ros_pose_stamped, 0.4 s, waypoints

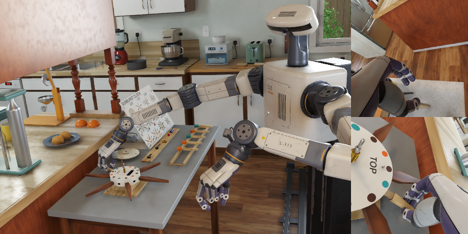R 720 -475 855, 8 -18 -98, 93 37 1, 5, tips 15 37 124, 23 57 125, 6 58 124, -10 43 56, -22 42 50. L 498 270 1018, 0 0 -100, -100 0 0, 33, tips 15 -23 124, 24 -71 126, 7 -71 126, -10 -40 66, -22 -39 59. Base. Camera 854 1184 1593, -26 -92 -30, -95 30 -8
right_pose: {position: {x: 0.7204, y: -0.4745, z: 0.8551}, orientation: {x: 0.557, y: 0.825, z: -0.052, w: 0.082}}
right_gripper: {position: 0.0054}
right_thumb: {thumb_x: 0.0154, thumb_y: 0.0369, thumb_z: 0.1239}
right_index: {index_x: 0.0232, index_y: 0.0572, index_z: 0.1255}
right_middle: {middle_x: 0.0058, middle_y: 0.0575, middle_z: 0.1243}
right_ring: {ring_x: -0.0100, ring_y: 0.0431, ring_z: 0.0557}
right_little: {little_x: -0.0219, little_y: 0.0418, little_z: 0.0505}
left_pose: {position: {x: 0.4985, y: 0.2697, z: 1.0181}, orientation: {x: 0.708, y: -0.706, z: 0.000, w: 0.001}}
left_gripper: {position: 0.0329}
left_thumb: {thumb_x: 0.0150, thumb_y: -0.0228, thumb_z: 0.1241}
left_index: {index_x: 0.0242, index_y: -0.0707, index_z: 0.1256}
left_middle: {middle_x: 0.0066, middle_y: -0.0705, middle_z: 0.1256}
left_ring: {ring_x: -0.0097, ring_y: -0.0402, ring_z: 0.0656}
left_little: {little_x: -0.0217, little_y: -0.0389, little_z: 0.0592}
base: {forward: 0.0000, left: 0.0000, turn_left: 0.000}

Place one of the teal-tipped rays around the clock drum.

right_pose: {position: {x: 0.7178, y: -0.4695, z: 0.8551}, orientation: {x: 0.551, y: 0.828, z: -0.055, w: 0.081}}
right_gripper: {position: 0.0000}
right_thumb: {thumb_x: 0.0188, thumb_y: 0.0540, thumb_z: 0.1170}
right_index: {index_x: 0.0213, index_y: 0.0466, index_z: 0.1216}
right_middle: {middle_x: 0.0061, middle_y: 0.0503, middle_z: 0.1208}
right_ring: {ring_x: -0.0101, ring_y: 0.0433, ring_z: 0.0556}
right_little: {little_x: -0.0212, little_y: 0.0410, little_z: 0.0508}
left_pose: {position: {x: 0.4980, y: 0.2702, z: 1.0188}, orientation: {x: 0.708, y: -0.706, z: 0.000, w: 0.001}}
left_gripper: {position: 0.0334}
left_thumb: {thumb_x: 0.0150, thumb_y: -0.0227, thumb_z: 0.1242}
left_index: {index_x: 0.0242, index_y: -0.0715, index_z: 0.1257}
left_ring: {ring_x: -0.0097, ring_y: -0.0406, ring_z: 0.0654}
left_little: {little_x: -0.0215, little_y: -0.0389, little_z: 0.0592}
base: {forward: 0.0001, left: -0.0001, turn_left: 0.000}
